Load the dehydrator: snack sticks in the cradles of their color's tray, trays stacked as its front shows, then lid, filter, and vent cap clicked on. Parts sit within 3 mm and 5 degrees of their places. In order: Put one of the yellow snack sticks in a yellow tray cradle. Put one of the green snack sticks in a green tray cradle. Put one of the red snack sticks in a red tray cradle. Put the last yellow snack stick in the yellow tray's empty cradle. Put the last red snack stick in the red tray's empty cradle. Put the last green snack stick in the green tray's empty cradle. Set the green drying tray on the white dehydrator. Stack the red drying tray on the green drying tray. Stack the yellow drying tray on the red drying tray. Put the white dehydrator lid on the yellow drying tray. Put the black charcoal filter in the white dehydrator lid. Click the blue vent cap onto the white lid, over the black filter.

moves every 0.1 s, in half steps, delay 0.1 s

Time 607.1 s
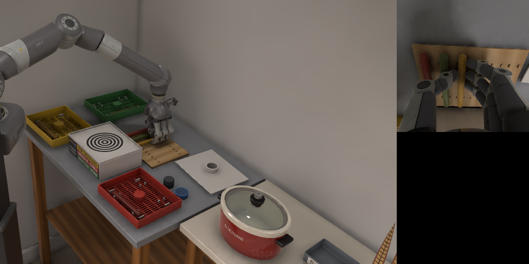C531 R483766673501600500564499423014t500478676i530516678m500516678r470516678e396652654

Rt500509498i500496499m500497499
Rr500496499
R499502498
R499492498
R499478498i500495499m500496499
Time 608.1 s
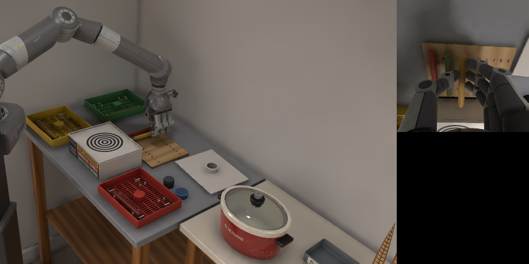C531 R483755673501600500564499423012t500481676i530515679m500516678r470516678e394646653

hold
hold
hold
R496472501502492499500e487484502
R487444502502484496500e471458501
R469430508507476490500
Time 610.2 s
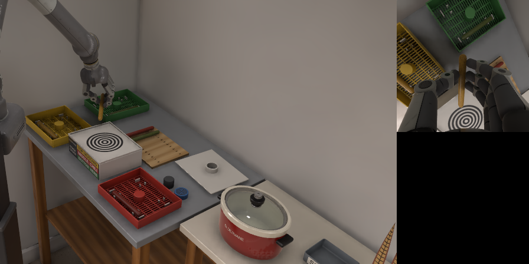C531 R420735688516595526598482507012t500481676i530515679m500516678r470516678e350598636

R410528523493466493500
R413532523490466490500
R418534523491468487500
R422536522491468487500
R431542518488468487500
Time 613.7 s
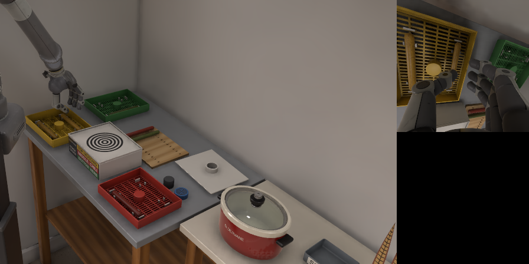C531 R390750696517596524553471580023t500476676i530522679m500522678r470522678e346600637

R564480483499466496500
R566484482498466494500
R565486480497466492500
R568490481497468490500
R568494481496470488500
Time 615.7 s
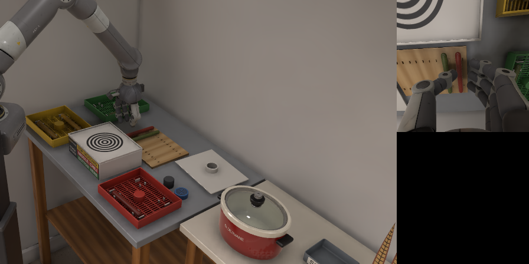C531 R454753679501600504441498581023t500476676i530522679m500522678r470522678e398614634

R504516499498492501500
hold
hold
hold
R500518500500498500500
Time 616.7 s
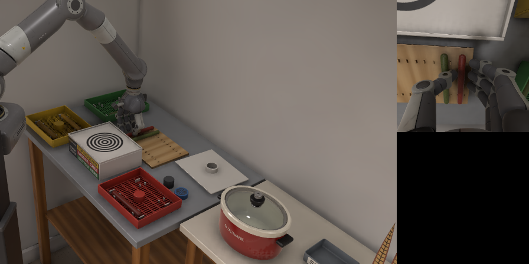C531 R456764679498600501435498576023t500476676i530522679m500522678r470522678e403623637

R503510498500500497500t500506500r500494500
R504506495t500506500i500494500m500495500r500494500
Rt500506500i500493500m500494500r500494500
Rt500506499i500498499m500499499r500499499
Rt500503499i500497499m500498499r500497499
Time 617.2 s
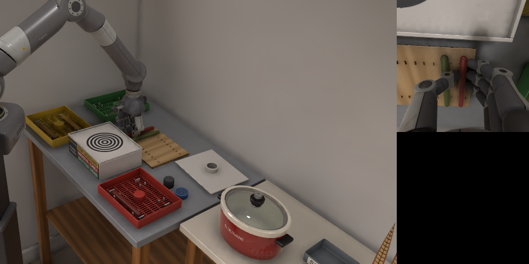C531 R456766678500600501435499576014t500480676i530517679m500517679r470517679e404624637

Rt500506497i500496498m500497498r500496498
Rt500508497i500494498m500495499r500494498
Rt500508497
Ri500494498m500495499
R499502498
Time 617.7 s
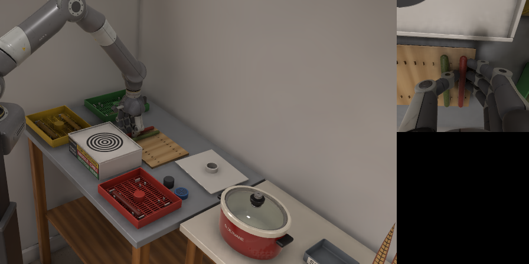C531 R456766678500600501435499576012t500481676i530517679m500517678r470516678e404624637

R499492498m500496498
R500480500
R500462500
R500454500
R500456500
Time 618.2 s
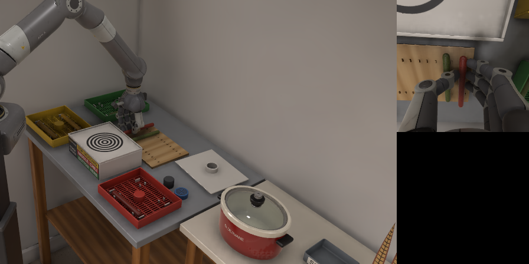C531 R456760678500600501435499576012t500481676i530516678m500516678r470516678e403621636

R500464500
R500480500
R500494500
hold
hold
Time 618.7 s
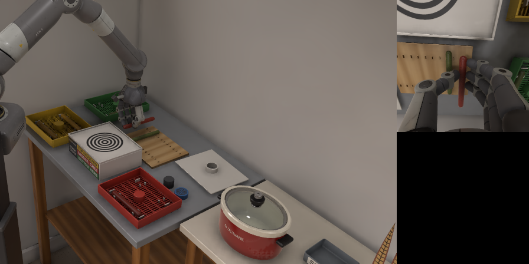C531 R457754678500600501435499576012t500481676i530516678m500516678r470516678e401616634

R500476493502508499500
R502454486505516496500
R504448472509522491500
R508456457512528489500e471446467
R511464447515530487500
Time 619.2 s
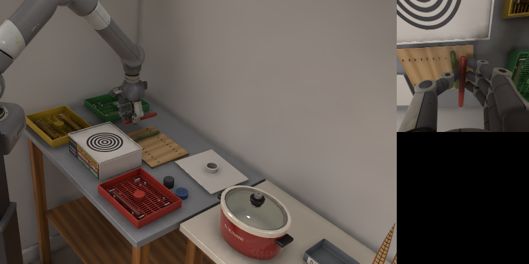C531 R457745674505600506446497584012t500481676i530516678m500516678r470516678e397609630

R512472442515528487500
R513478436513528488500
R516482434512530489500
R517488428512532489500
R518492425511532492500
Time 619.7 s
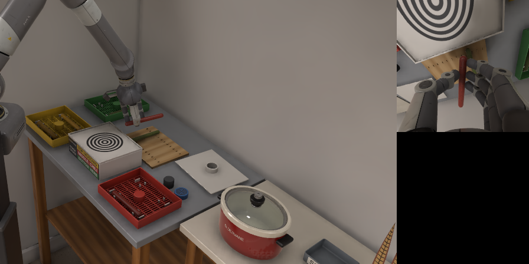C531 R462738657520597516471490595012t500481676i530516678m500516678r470516678e393596618

R518494420508532497500
R521498416504534499500
R522502418506534501500
R521504416505534504500
R522508415504534505500
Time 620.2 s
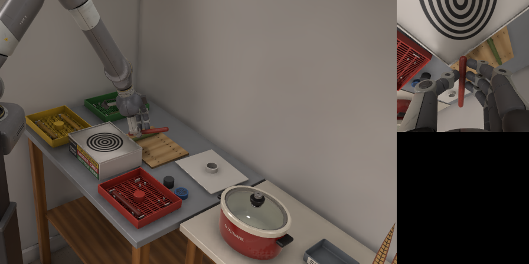C531 R468738634527595515503483599012t500481676i530516678m500516678r470516678e396591606

R522510418502534503500
R520514419505534504500
R520516419506534505500e532504462
R520520419509532506500e537508456
R519522424512532506500e541510443
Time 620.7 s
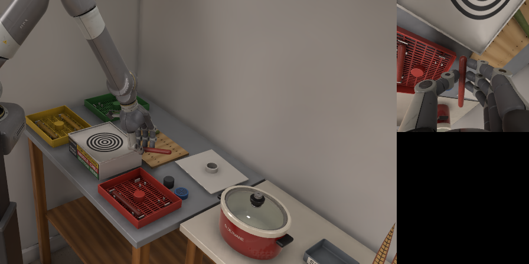C531 R474741611527596512535479591012t500481676i530516678m500516678r470516678e403591596

R519526427513532508500e543516437
R518528433516530508500e543520437
R517534441516528508500e544524438
R512538452514528509500
R508536467511522509500
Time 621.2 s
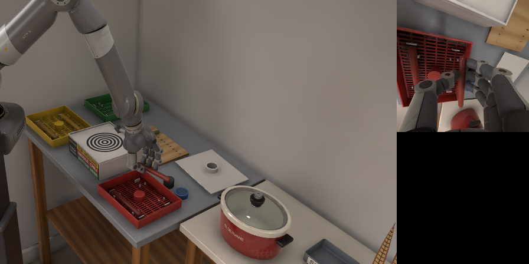C531 R479750593523596517562472573012t500481676i530516678m500516678r470516678e415596580

R504530482508516504500
R501516494504510502500
R499504498
hold
hold
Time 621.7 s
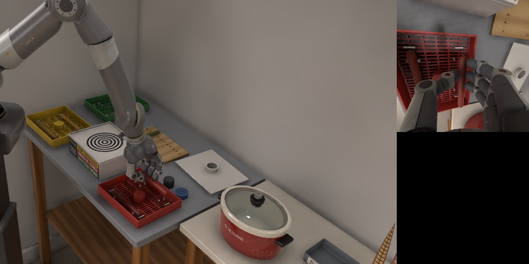C531 R479755589521596520570471565012t500481676i530516678m500516678r470516678e421601574

R498518501
R495534504499498498500
R497536502
R498530501
R500524500
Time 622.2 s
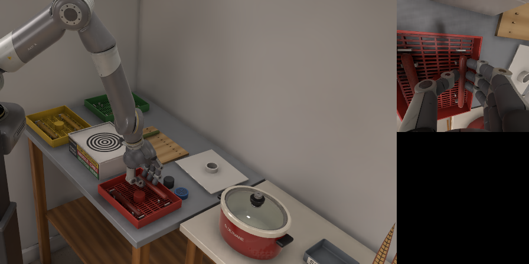C531 R479762590522596519570471566012t500481676i530516678m500516678r470516678e424604570

R500518500t500506498i500497499m500498500r500496499
Rt500502500i500499500m500499500r500499500
Rt500499500i500501500m500501500r500501500
Rt500498500i500502500m500502500r500502500
R500496500t500497500i500504500m500504500r500504500
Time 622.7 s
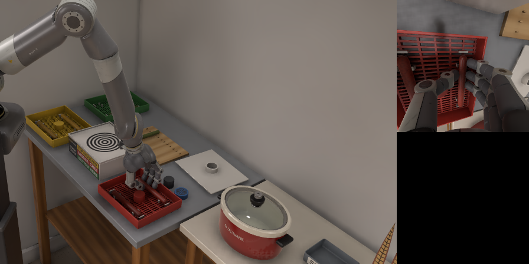C531 R479765590522596520570471566014t500480677i530517679m500517678r470517679e427608567

Rt500496500i500505500m500505500r500506500
Rr500504500
hold
hold
hold
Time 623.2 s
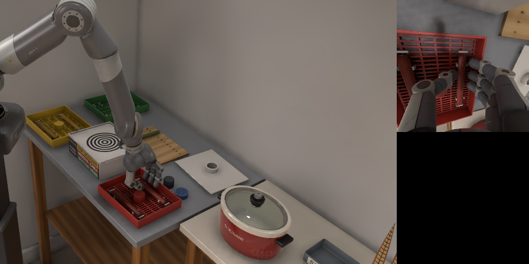C531 R479765590522596520570471566023t500476676i530522679m500522678r470522679e427607567

Rt500500499i500500499
Rr500500499
R500494500
R500476500
R498456501500498500500
R495442511496490498500
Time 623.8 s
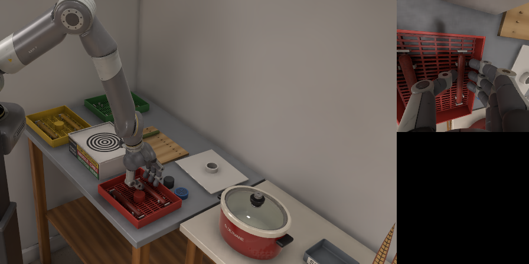C531 R479762590522596519570471566023t500476676i530522678m500522678r470522678e425605568

R495438521491482494500
R493444535487476492500
R490454547484472492500
R489462557484470492500
R487472564486470491500
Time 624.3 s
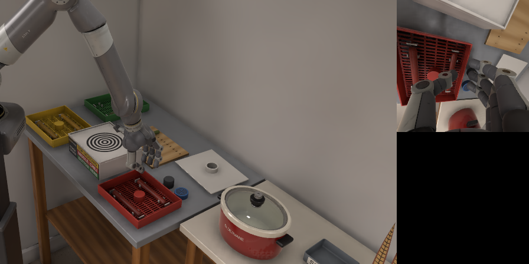C531 R477747597524596515555473579023t500476676i530522678m500522678r470522678e413594583

R487478567486468491500
R486482569487468492500
R484488573489468495500
R485492575492468496500
R485496575494468495500
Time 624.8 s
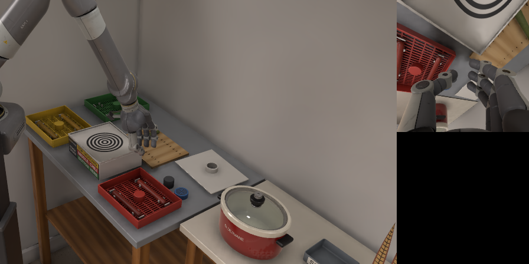C531 R473741616527595512526481595023t500476676i530522678m500522678r470522678e403591598

R485500575495466496500
R485502578495466496500
R486504577495466496500
R485506575494466499500e493514535
R485510575494466502500e494518539
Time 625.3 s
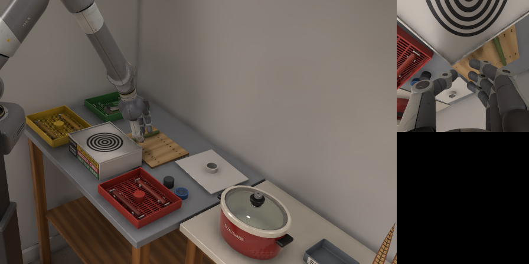C531 R469741637527595515494486599023t500476676i530522678m500522678r470522678e399593607

R486512572492468506500e496524542
R488514568491470509500e498528546
R490516561488470511500e503532545
R491520559487470512500e509538543
R491522556488472514500e512542541
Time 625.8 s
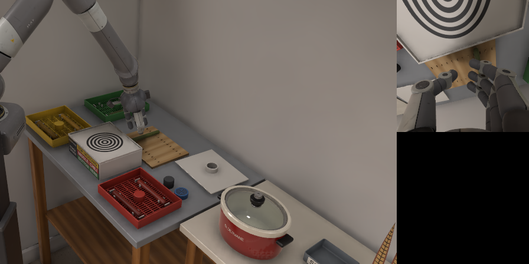C531 R465745656516598513464493593023t500476676i530522678m500522678r470522678e398600620

R492526550488472514500
R493530545488472514500
R495534538489474513500
R498534524493480507500
R498528511496484505500
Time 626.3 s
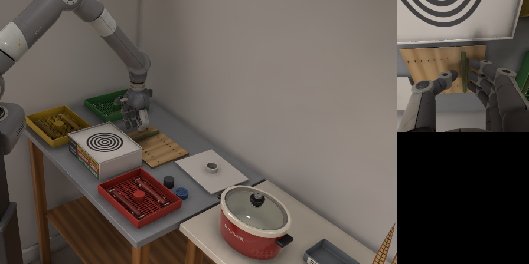C531 R463752669501600503441498581023t500476676i530522678m500522678r470522678e403614630

R498512504
hold
hold
R500500500
R500506500
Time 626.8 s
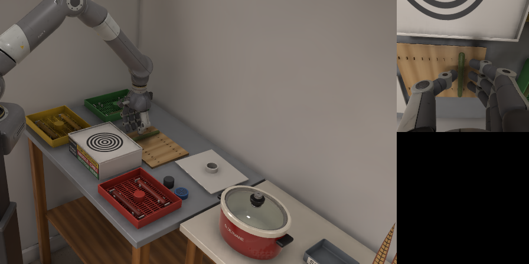C531 R462756671499600501435498576023t500476676i530522678m500522678r470522678e405617631

R502522499
R502534499
R500536500
R500528500
R500522500
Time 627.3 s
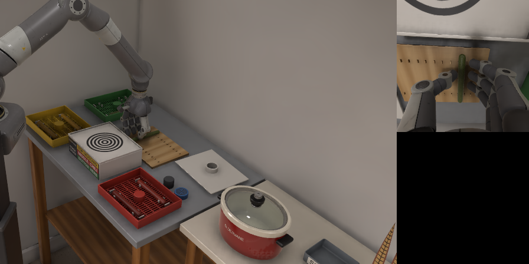C531 R463762671499600501436498576023t500476676i530522678m500522678r470522678e407621633

R502518499t500504500i500496500m500495500r500496500
R502510496
R502504496i500496500m500495499r500496500
R500504497t500504500i500496500m500494499r500496500
Ri500496501m500495500r500496501
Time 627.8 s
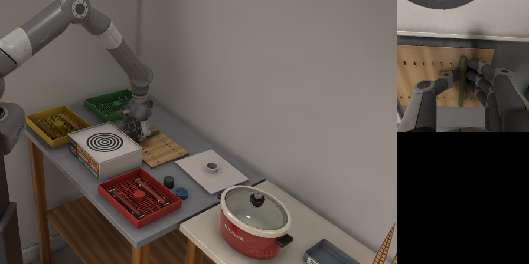C531 R463766670499600501436498577016t500479675i530519678m500518678r470518678e408624633

Rt500504500i500499500m500500501r500501500
Rt500501499m500499499r500500499
Rt500504498i500498498m500498498r500498498
Rt500506497i500496498m500495497r500496498
Rt500506498m500496499r500496499
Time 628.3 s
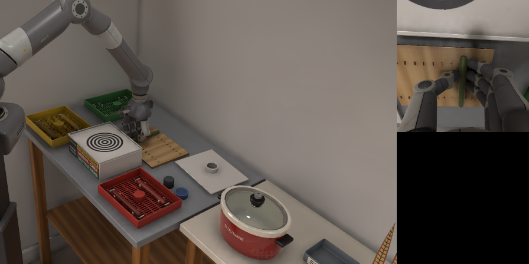C531 R463766670499600501436498576014t500480675i530518678m500517678r470518678e408624633

R499500498i500497499
R499488498
R500474500
R500460500
R500454500
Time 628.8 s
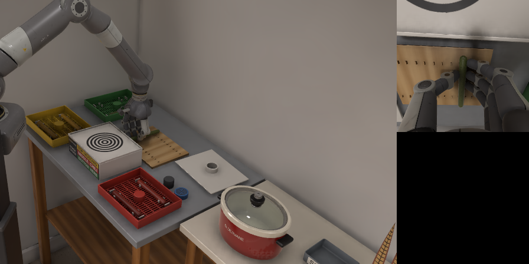C531 R463763670499600501436498576013t500481675i530517677m500517678r470517678e408622632

R500456500
R500466500
R500482500
hold
hold
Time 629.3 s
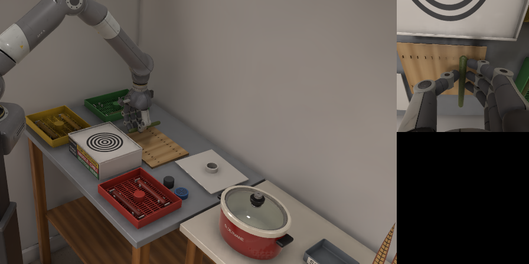C531 R463754670499600501436498576013t500481675i530517677m500517678r470517678e405616630

hold
R489488515507500493500
R477476534512500486500
R461476555518500480500
R450484571522500476500
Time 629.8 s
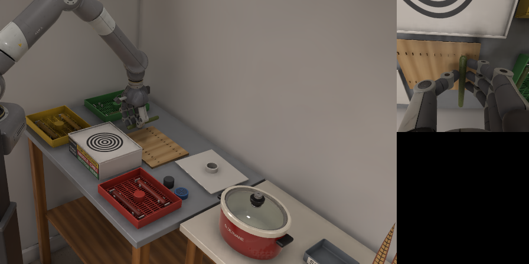C531 R460751675506600508436498576013t500481675i530517677m500516678r470517678e402612629

R444492583525498480500
R443496588524498485500
R444500590520500490500
R443502591514498495500e463512534
R443504591508498501500e461520541
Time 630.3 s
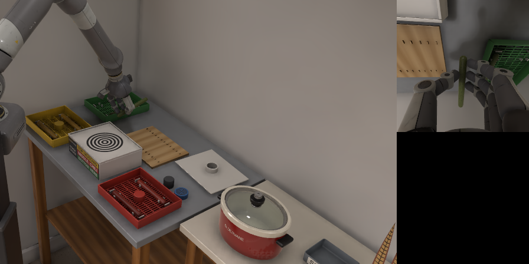C531 R445749699520594528434492575013t500481675i530517677m500516678r470517678e391607633

R444506593505498504500t500506498m500496498
R445508592503498508500
R446508593502496513500
R448508592499496523500
R450510588497496530500
